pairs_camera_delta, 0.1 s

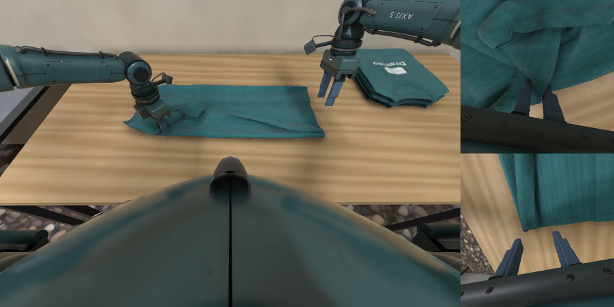R 294 -172 539, 1 75 67, 0 -67 75, 50. L -232 -91 598, 0 55 84, 73 58 -37, 18. Base. Head 0 57. Camera 1276, 0 -54 -84

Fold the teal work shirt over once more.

R: position x=+0 y=+0 z=+0 | L: position x=+2 y=+2 z=-1 rotation rx=+0.2 ry=+0.0 rz=+0.0 grip=-3 | head pan=+0.0 tilt=-0.1
